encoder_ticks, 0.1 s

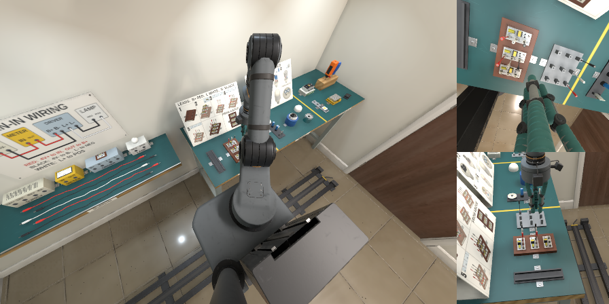R joints 38 -4 37 126 -5 19 -99, 433 -265 149, 0 0 -100, 86 -50 0, 16. Torso joints 873. Camera -2 133 892, 45 -28 -85, -54 -84 0
2479,2005,2473,3483,1990,2267,927,16,873

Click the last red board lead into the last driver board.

2529,2014,2478,3421,1972,2336,851,16,873
